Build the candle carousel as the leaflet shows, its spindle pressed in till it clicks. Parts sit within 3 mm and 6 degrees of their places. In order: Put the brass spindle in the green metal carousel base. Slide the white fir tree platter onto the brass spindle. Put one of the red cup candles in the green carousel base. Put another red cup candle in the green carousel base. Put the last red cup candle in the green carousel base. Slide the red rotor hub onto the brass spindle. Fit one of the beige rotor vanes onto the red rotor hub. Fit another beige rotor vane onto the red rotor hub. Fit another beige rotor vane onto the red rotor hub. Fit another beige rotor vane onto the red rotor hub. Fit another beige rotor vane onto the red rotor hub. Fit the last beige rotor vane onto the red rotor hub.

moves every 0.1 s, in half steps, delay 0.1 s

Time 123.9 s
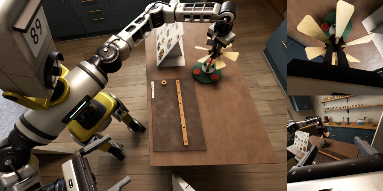C562 R473592253583507555555485418110e394647199 L575645382513599508446501584015e500599400

L500500500498498504500
hold
hold
hold
L500500500501500502511
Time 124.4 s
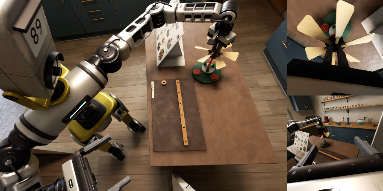C562 R473592253583507555555485418110e394647199 L575645382511599507446500584015e501599400

hold
hold
hold
L500490500500500500515
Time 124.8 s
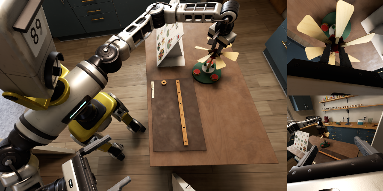C562 R473592253583507555555485418110e394647199 L575645382511599507446500584026e501599400

L500472500
L500458500500500500514
L500456500
L500466500
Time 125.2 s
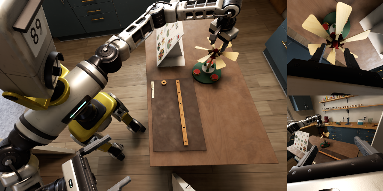C562 R473592253583507555555485418110e394647199 L575638382511599507446500584055e502599399

hold
L500498500
hold
hold
L499472498
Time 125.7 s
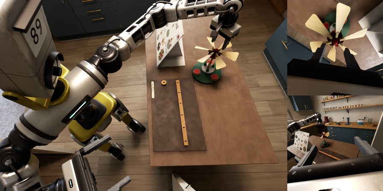C562 R473592253583507555555485418110e394647199 L575635382511599507446500584055e503599398

L492446493499500498515
L469446475499500496500
L445460456500500493530
L431474447498500491500
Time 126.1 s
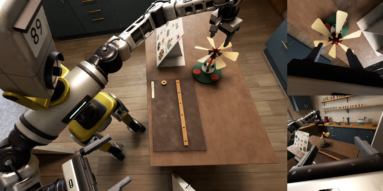C562 R473592253583507555555485418110e394647199 L571625378513599507446501584084e502598398

L427482442498500491515
L426488441498500491500
L427490442498502491510e477504520
L436490451498502494500e486506511
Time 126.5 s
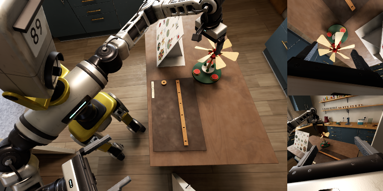C562 R473592253583507555555485418110e394647199 L555621365521597507446506584110e494598405

L450492460498500497500e494504505
L470498477
hold
hold
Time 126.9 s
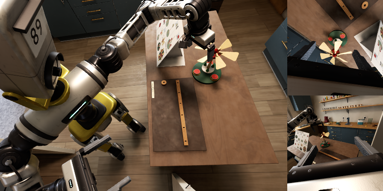C562 R473592253583507555555486418110e394647199 L546619359524597506447508584110e492598406

hold
L500500500500500500500
hold
hold
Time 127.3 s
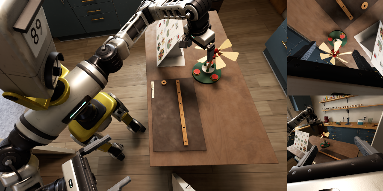C562 R473592253583507555555485418110e394647199 L546619359524597506447508584110e492598406

hold
hold
hold
hold
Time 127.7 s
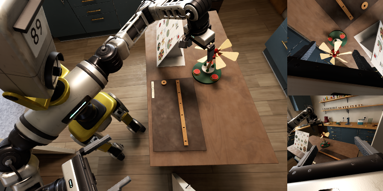C562 R473592253583507555555485418110e394647199 L546619359524597506447508584110e492598406

done
